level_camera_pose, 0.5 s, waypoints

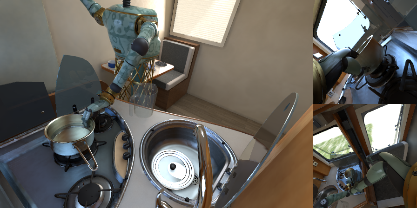R -356 -60 810, 56 52 -65, -82 28 -49, 81, tips 13 -10 103, 18 89 104, 3 90 105. L -224 445 447, -20 85 -48, 32 52 79, 1, tips 12 -36 103, 17 -50 102, 4 -49 105. Camera 875, 7 56 82, 99 -12 0
R411485452556552435418528451081t500500500i500500500m500500500 L444611362480585452532552579001t500500500i500500500m500500500

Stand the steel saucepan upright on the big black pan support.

L443605361484591461535543584000t505474486i500507497m500510495
